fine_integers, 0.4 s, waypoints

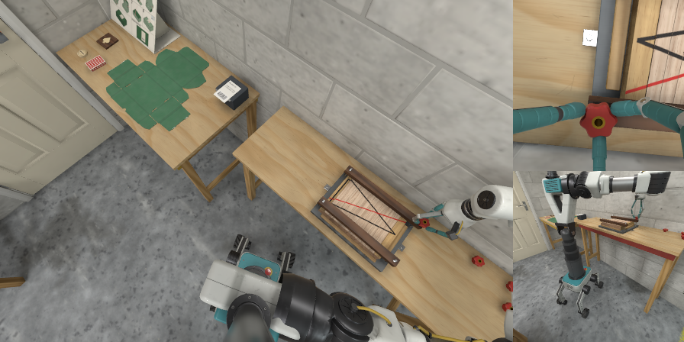R 436 -503 923, 0 0 -100, 74 67 0, 31, tips 0 -22 198, 19 10 199, -19 12 199. Base. Head 20 69. Camera 104 7 1787, 34 13 -93, 34 -94 -1
43585,-50307,92287,-12710,-28724,23,3061,0,-2167,19773,1861,1019,19874,-1872,1197,19879,0,0,0,3419,11965

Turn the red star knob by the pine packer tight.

43702,-50293,92331,-9878,-29795,-5,3633,0,-2509,19815,2138,1202,19904,-2118,1357,19952,3,18,0,3419,11965
